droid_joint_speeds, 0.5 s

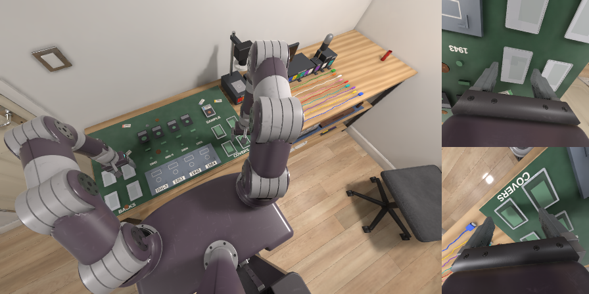R joints 28 30 42 102 2 6 -2, 332 -330 882, 0 0 -100, 46 89 0, 94. L joints 10 52 26 83 0 19 -10, 465 258 848, 0 0 -100, 0 100 0, 70. Torso joints 797. Base. Head -27 63. Camera -1 -29 1652, 40 -21 -89, -46 -89 0

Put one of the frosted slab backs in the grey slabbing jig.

[0.00, 0.00, 0.00, 0.00, 0.00, 0.00, 0.00, 0.00, 0.00, 0.08, 0.00, -0.06, 0.00, -0.03, 0.00, 0.26, 0.000, 0.000, 0.000, 0.000, 0.00, 0.00]
